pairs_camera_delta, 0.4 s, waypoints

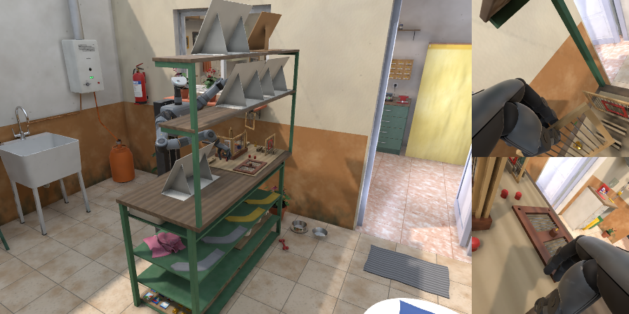R -90 8 2363, 0 93 36, 100 -1 3, 37, tips 17 20 124, 26 73 125, 6 73 125, -13 40 67. L 125 -387 2633, 7 92 39, -83 27 -48, 0, tips 17 -37 123, 24 -54 125, 6 -54 124, -13 -42 56. Base. Camera 1857, 0 -93 -36

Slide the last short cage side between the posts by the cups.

R: position x=+0 y=+0 z=+0 grip=-1 thumb thumb_x=+0 thumb_y=+0 thumb_z=+0 index index_x=+0 index_y=+0 index_z=+0 middle middle_x=+0 middle_y=+0 middle_z=+0 ring ring_x=+0 ring_y=+0 ring_z=-1 | L: position x=-108 y=-11 z=+12 rotation rx=-0.1 ry=-26.6 rz=-9.8 thumb thumb_x=+3 thumb_y=-23 thumb_z=-11 index index_x=-1 index_y=+14 index_z=-5 middle middle_x=+0 middle_y=+11 middle_z=-6 ring ring_x=+0 ring_y=+0 ring_z=+0
